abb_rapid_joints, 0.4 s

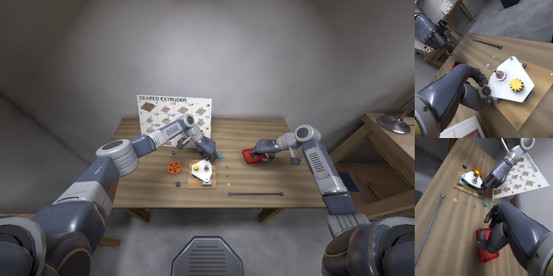R joints 60 42 -63 80 72 -85 -67, 481 -250 127, 0 1 -100, 33 94 1, 11, tips 17 28 106, 17 66 108, 7 44 74, -10 40 66, -22 39 60. L joints 8 63 -83 37 107 -72 -95, 526 1 71, 0 0 -100, 39 92 0, 32, tips 15 -23 124, 23 -71 125, 7 -70 125, -10 -40 66, -21 -39 59. Torso joints 716. Base. Head 0 50. Camera 112 -1 733, 64 0 -77, 0 -100 0
T_ROB_R: MoveAbsJ [60.2,42.5,-63.3,79.7,72.0,-84.6,-66.6], vmax, fine, tool0;
T_ROB_R: g_MoveTo 11.5;
T_ROB_R: Set_thumb [17.3,28.1,106.4];
T_ROB_R: Set_index [17.4,65.5,107.7];
T_ROB_R: Set_middle [6.6,43.6,74.0];
T_ROB_R: Set_ring [-10.2,40.2,66.0];
T_ROB_R: Set_little [-21.7,39.1,59.6];
T_ROB_L: MoveAbsJ [7.5,63.4,-83.1,36.8,107.2,-71.6,-94.7], vmax, fine, tool0;
T_ROB_L: g_MoveTo 32.0;
T_ROB_L: Set_thumb [14.7,-23.4,124.3];
T_ROB_L: Set_index [23.5,-70.6,124.9];
T_ROB_L: Set_middle [6.5,-70.3,125.4];
T_ROB_L: Set_ring [-9.6,-40.1,65.6];
T_ROB_L: Set_little [-21.0,-38.7,59.4];
Set_torso [716.5];
Set_base [0.0,0.0,0.0];
Set_head [0.0,50.0];

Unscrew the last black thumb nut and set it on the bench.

T_ROB_R: MoveAbsJ [60.3,42.5,-63.3,79.8,72.0,-84.7,-66.5], vmax, fine, tool0;
T_ROB_R: g_MoveTo 11.2;
T_ROB_R: Set_thumb [17.1,28.3,106.6];
T_ROB_R: Set_index [17.4,65.8,107.5];
T_ROB_R: Set_middle [6.6,43.6,74.2];
T_ROB_R: Set_ring [-10.2,40.3,66.0];
T_ROB_R: Set_little [-21.5,39.1,59.7];
T_ROB_L: MoveAbsJ [-0.4,65.2,-80.9,24.2,108.4,-80.6,-109.4], vmax, fine, tool0;
T_ROB_L: Set_thumb [14.8,-23.8,124.4];
T_ROB_L: Set_index [23.4,-70.4,124.9];
T_ROB_L: Set_middle [6.5,-70.2,125.4];
T_ROB_L: Set_ring [-9.6,-40.1,65.7];
T_ROB_L: Set_little [-20.7,-38.6,59.3];
Set_base [-0.1,-0.2,0.0];
